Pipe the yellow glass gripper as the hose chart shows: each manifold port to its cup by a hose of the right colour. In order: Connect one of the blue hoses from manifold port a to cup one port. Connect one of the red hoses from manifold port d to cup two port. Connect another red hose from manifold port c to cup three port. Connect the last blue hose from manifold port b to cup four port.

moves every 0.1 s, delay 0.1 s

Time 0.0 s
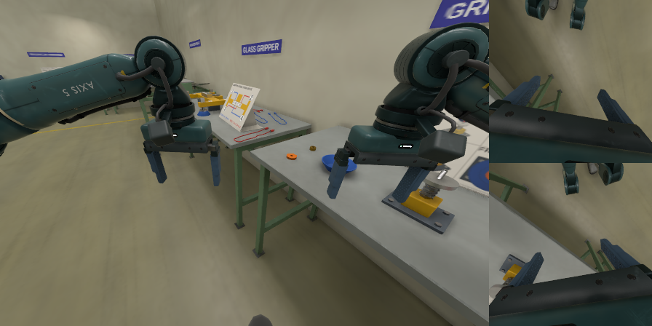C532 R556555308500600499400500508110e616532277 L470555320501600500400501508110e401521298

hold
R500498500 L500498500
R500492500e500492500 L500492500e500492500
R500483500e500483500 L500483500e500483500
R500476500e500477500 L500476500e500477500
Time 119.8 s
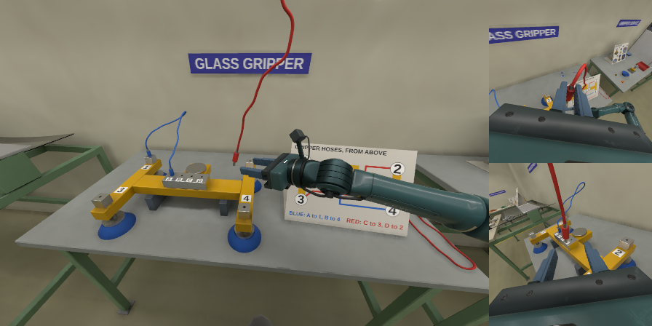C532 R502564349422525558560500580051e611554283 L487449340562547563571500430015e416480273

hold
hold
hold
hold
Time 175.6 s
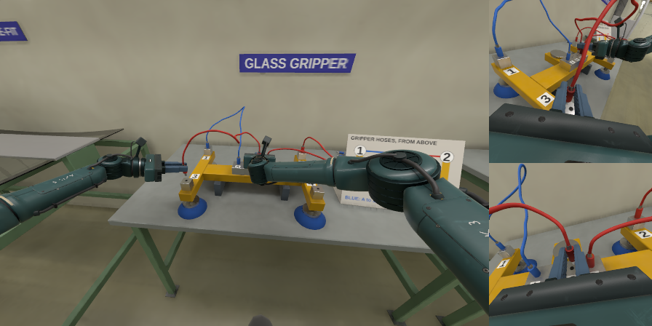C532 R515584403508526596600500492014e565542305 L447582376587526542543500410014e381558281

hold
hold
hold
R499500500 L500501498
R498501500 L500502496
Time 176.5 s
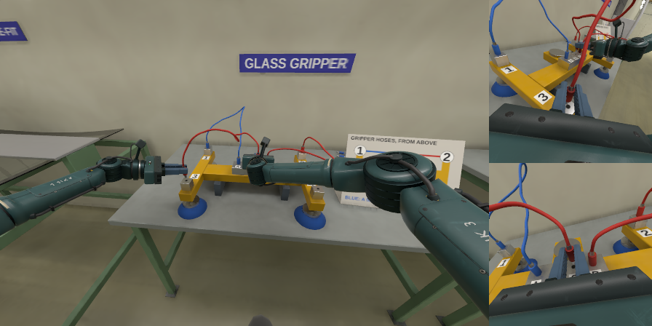C532 R514585403508526596600500492014e564543306 L447583374587526542543500410014e379558279

R498505500 L501504496
R499505500 L501505497
R500505500e498499500 L500505499
R500506500e497500500 L500505500
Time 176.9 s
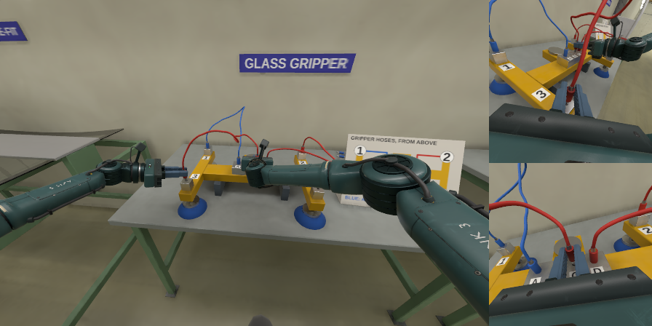C532 R513587403508526596600500492014e563544306 L447585373587526542543500410014e379559279

R500507500e497499500 L500505500
R500509500e497500500 L500506501
R500511501 L500508500
R500509502 L500508500
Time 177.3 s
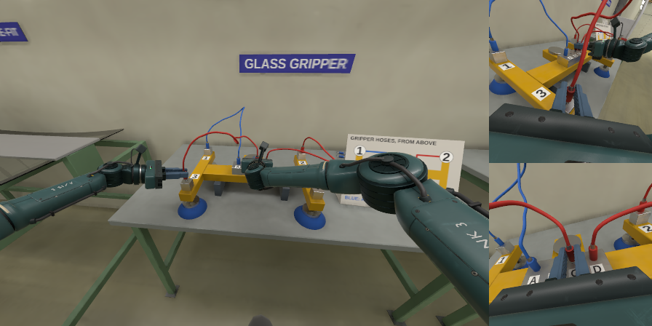C532 R513589403508526596600500492014e562544306 L447586373587525542543500410014e379560279

R500508502 L500508500
R500510502e497503500 L500509500
R500512502e495500500 L500509500
R500513502 L500511500
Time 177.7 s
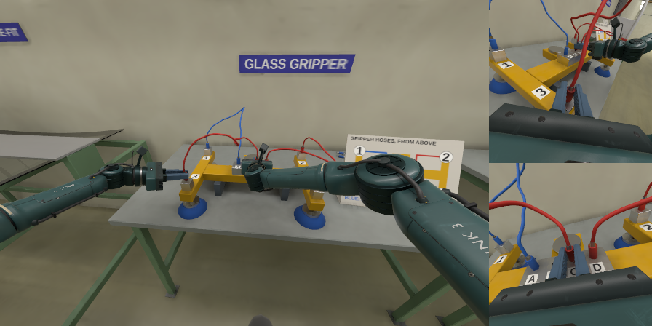C531 R513590403508525597600500492014e561544307 L447588374587525542544501410014e380561280

R500515502 L500513500
R500514502 L500514500
R500516502 L500515500
R500518502e496504500 L500516500
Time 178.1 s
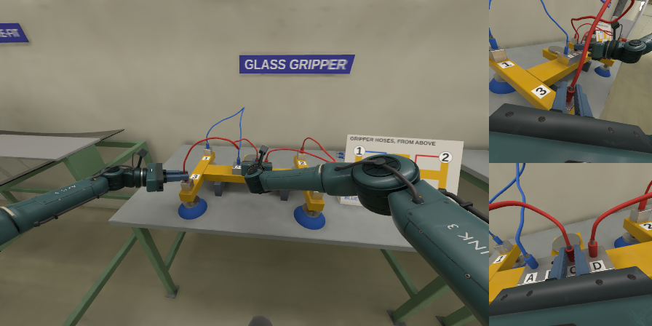C531 R513591403508523597600500492015e560545307 L447589374587524543544501410014e380562280

R500520502e495503500 L500516500
hold
R500519501
R500516501
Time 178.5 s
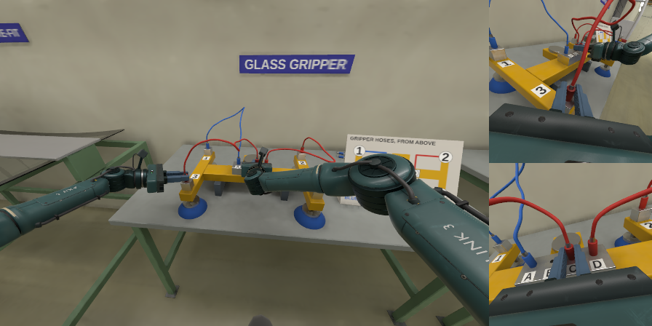C531 R513591404508523597600500492014e559544307 L447589374587524543544501410014e380562280

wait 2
R500511501 L500510500
R500507501 L500506500
R500503501 L499502500
R500500501 L499499500
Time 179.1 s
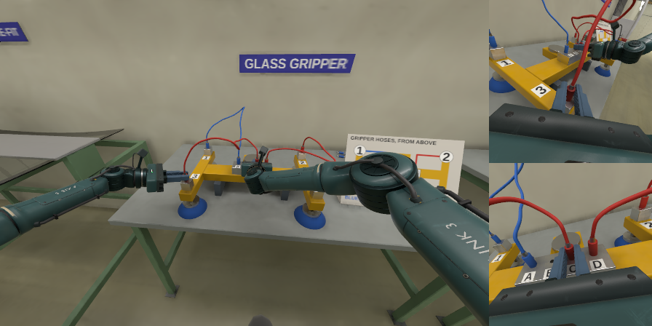C532 R513591403508525597600500492014e559543306 L447589373587525542543500410014e380561279

R500498501 L499498500
L499497500500500500500
hold
R500497500
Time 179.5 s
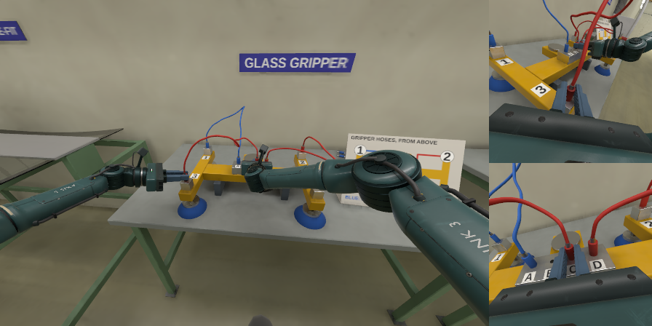C532 R513591403508527596600500492014e560543306 L448589373587526542543500410014e380561279

hold
hold
hold
R500499499500500500500 L500499499500500500500
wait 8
R500499499500500500515 L500499499500500500515
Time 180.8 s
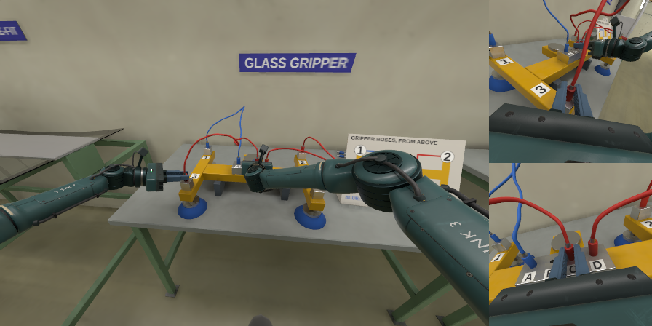C532 R513591403508527596600500492014e560543306 L448589373587526541543499410014e380561279

hold
hold
hold
R500499493500500500500 L497500499
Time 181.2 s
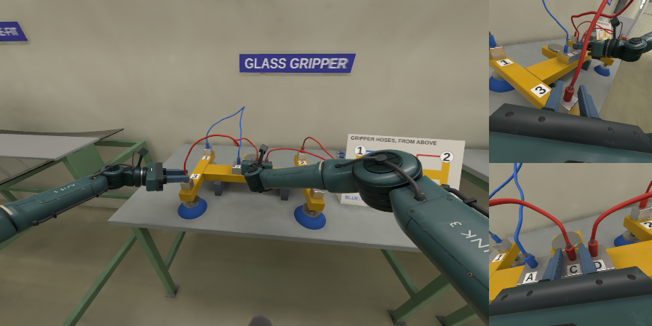C532 R513591403508527596600500492029e560542306 L448589373587526541543500410029e380561279

R499493479501500500500 L491495496501500500500
R500487462 L485491493
R504486447e527476495 L484490492
R509487439e529475493 L483490492
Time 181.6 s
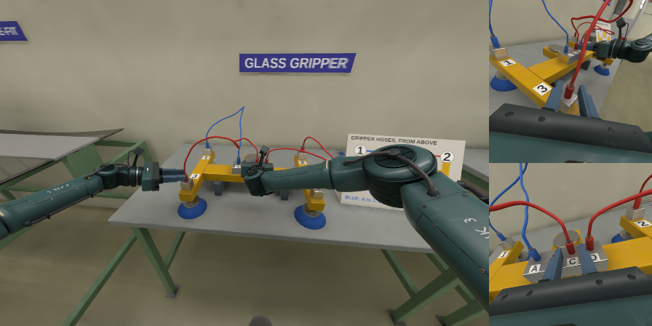C532 R514588392508526596600500492029e568536305 L443586371587526542543500410029e377559276

R514490436e528480492 L483487492
R519490440498501500500e529481490 L481485491500499500500
R524489449494504500500e527482489 L480483490500498500500
R529487462489508501500e525480487 L482481491500498500500
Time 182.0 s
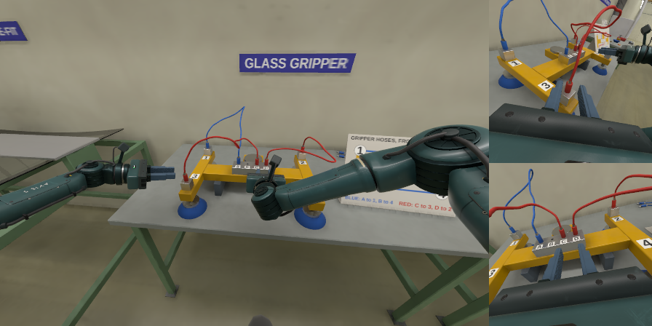C532 R520583366508528596600500491029e580528301 L436581368587526543544500410029e374555270

R534484476483513502500 L486479493499498500500
R538482487479516504500 L490477495499497500500
R540480492476517506500 L492474496500496500500
R540479494475518508500 L494473497500495501500
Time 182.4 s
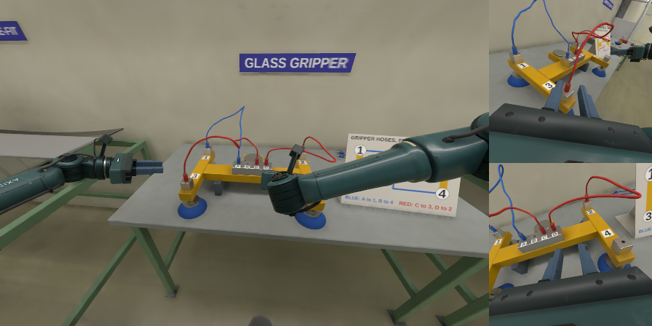C532 R534576357523551583596500473029e591519294 L430571365585526546548500412029e371551265

R540478494476518509500e520485483 L496471498500495501500
R538478494477518511500e518488484 L498471499500495501500
R537478494478518513500e516492486 L499470500500494500500
R536478493478518514500 L500469500499494500500
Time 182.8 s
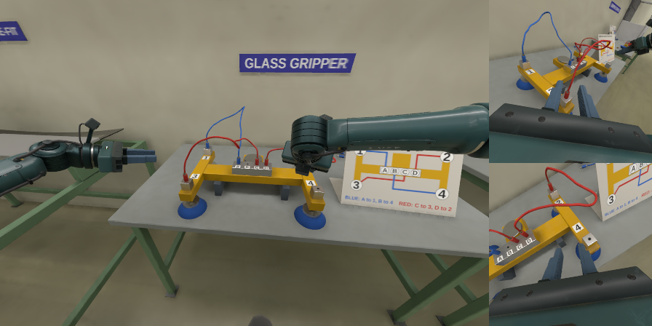C532 R551567355531578554586500449029e599515287 L429560364581528552554500416029e369547261

R536477493479517515500 L501468500499494501500
R535477494481518516504 L501468500500494501500
R534480495484520516500 L501469500500493500500
R533483496486522515503 L501469500499493500505
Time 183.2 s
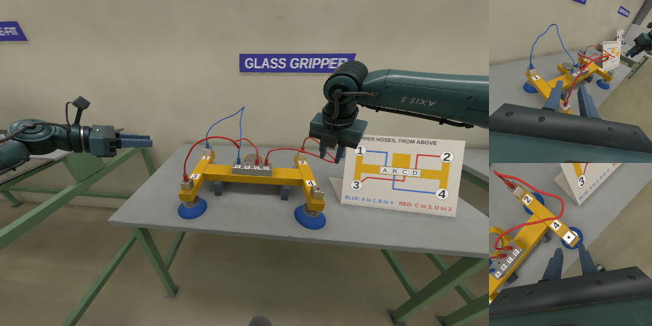C532 R565557352522595522570501428033e603515284 L429547364576528559561500421029e369545260

R533487496489524514500 L501469500499493501500
R532490497492526513500 L501469501500493501500
R531492498494528512500 L501470500500492501500
R531492499495528512504 L500471500499491500504
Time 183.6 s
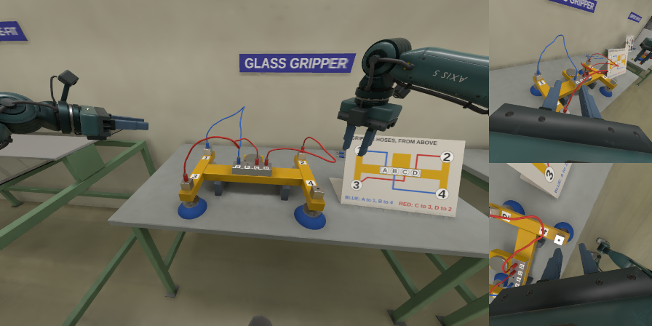C532 R579552351505600503540500408032e605516282 L429534364569530566569500428034e369542260

R531492499497528513500 L500472500499490500500
R531492500498528513504 L501474499499490501505
R531492501499528513500 L501477499499489501500
R531491502501528513500 L501479500499489501505
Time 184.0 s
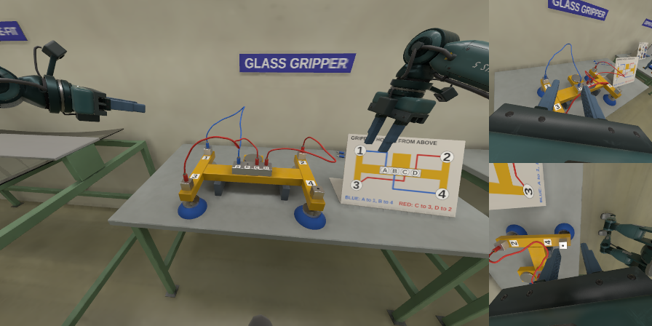C532 R592549351487599500500500400039e609518280 L430522364559531575579500438043e370540262

R531491502503527513500 L501480500499489501500
R531491502503527513504 L501481499499490500504e503489505
R529492503504525512500 L500484499499491500500e503491506
R525493503504522510500 L499487499499492500503e503494506
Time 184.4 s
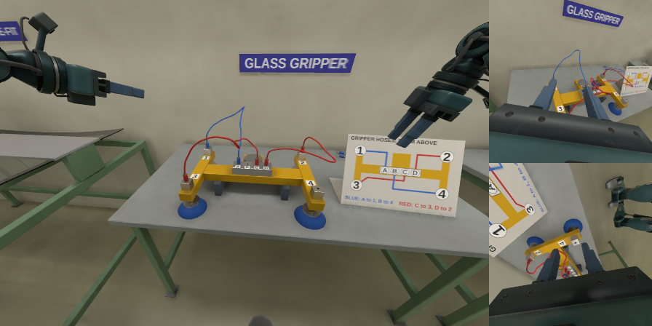C532 R605545352470595512461500408043e615520274 L430514363547533582587500451053e371537265

R520494503504517507500 L500491500499493501500e503495506
R514495502503512504500 L501491500500495501500
R506497501502506502500 L500495500500497500500
R501499501501501501504
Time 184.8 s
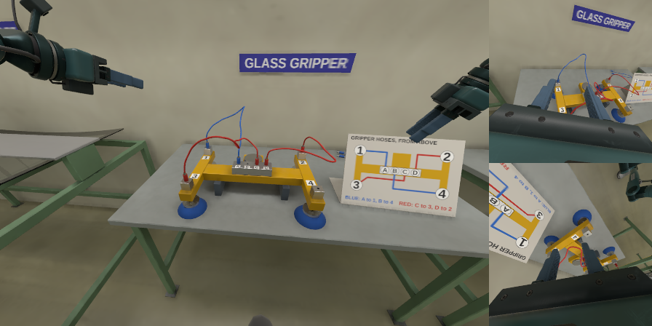C532 R612542352466591524442500419043e618521271 L430510363539534586591500458056e372535267

hold
R500501500
R500501499500500499497
hold
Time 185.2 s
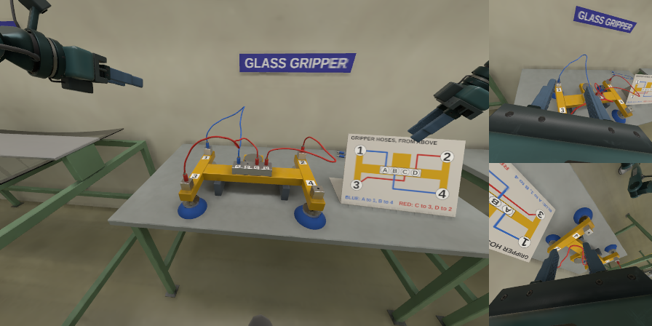C532 R612543353465590525442500418047e618521271 L430510363539534586591500459056e372535267

hold
L500500500
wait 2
B501498500
B502496501
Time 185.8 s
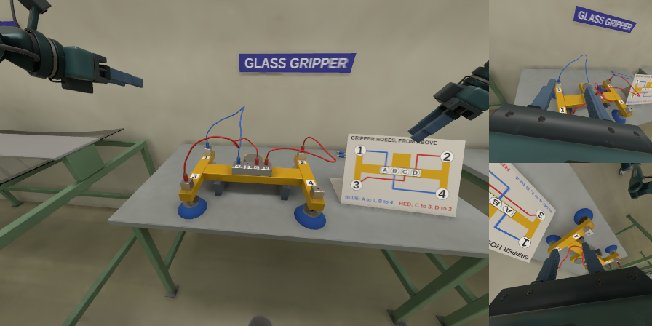C532 R612542352466591525442500419044e619521270 L430510363539534586591500459056e372535267

B502493502
L501500500 B503491502
B504489503
B505487503
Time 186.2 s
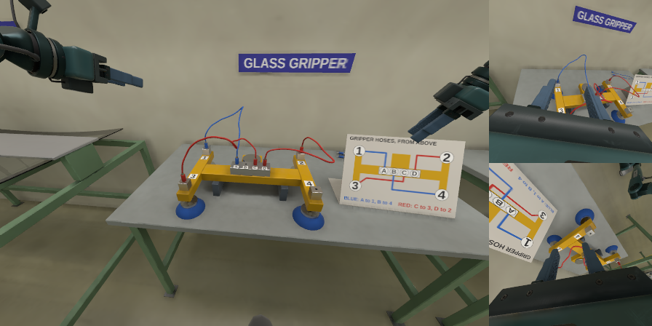C532 R612542352466591525442500419044e618521271 L430510363539534586591500459056e372535267

B506484504
B507482504
B508480505
B508478505
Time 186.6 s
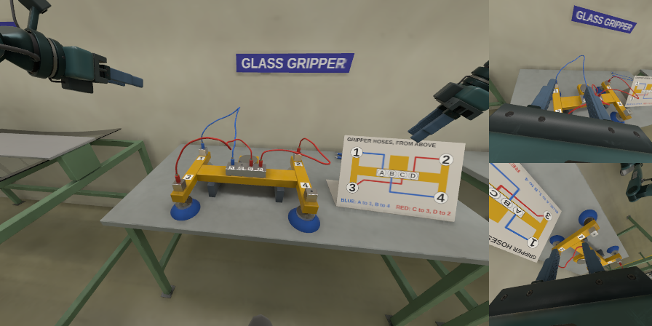C532 R612543352466591525442500419044e618521270 L430510363539534586591500459056e372535267

B509476506
B509474506
B510472507
B511470507
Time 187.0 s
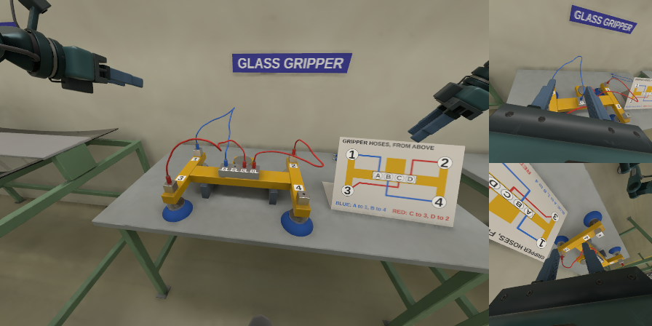C532 R612543352466591525442500419044e618521270 L430510363539534586591500459056e372535267

B512469508
B513467508
B513466508
B513464508
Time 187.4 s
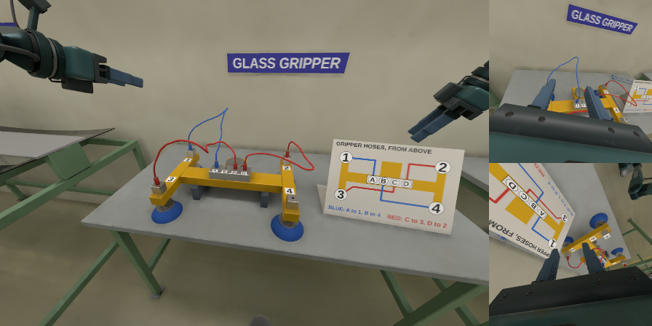C532 R612543352466591525442500419044e619521270 L430510363539534586591500459056e372535267

B513463509
B514462509
B515461509
R500500501 B515460510
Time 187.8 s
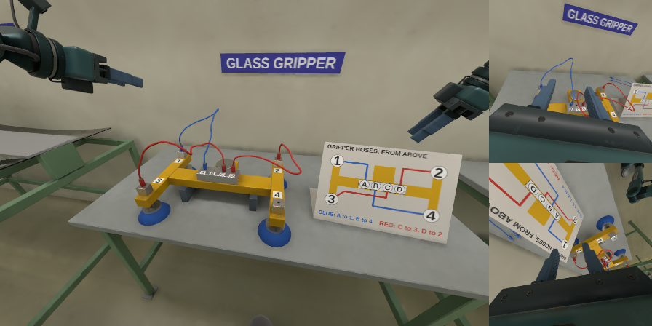C532 R612543352466591525442500419044e618521270 L430510363539534586591500459056e372535267

B516460510
B516459510
B516459510
B515458510
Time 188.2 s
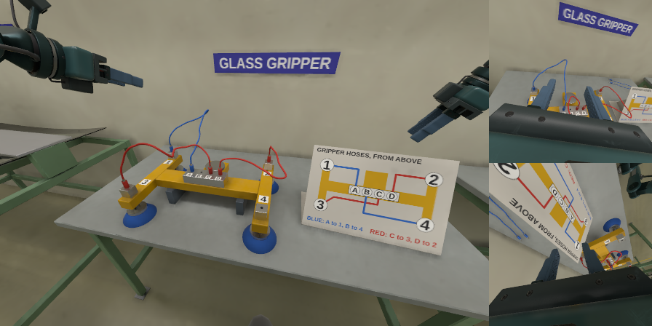C532 R612543353466591525442500419044e618521271 L430510363539534586591500459056e372535267

B516458510
B516457510
B516458510
B516458510
